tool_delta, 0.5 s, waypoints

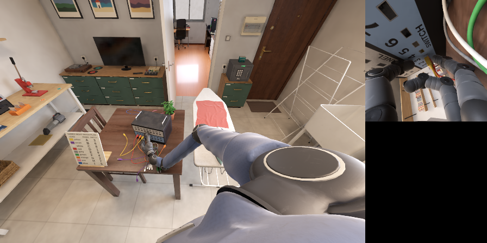R -356 911 736, -52 6 85, -44 84 -32, 15, tips 0 -38 168, 15 23 177, -15 -25 119. Base. Camera 1731, 0 69 72, 100 0 0

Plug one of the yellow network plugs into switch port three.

R488482448490507421509t500491499i500500500m500500500 B500500500
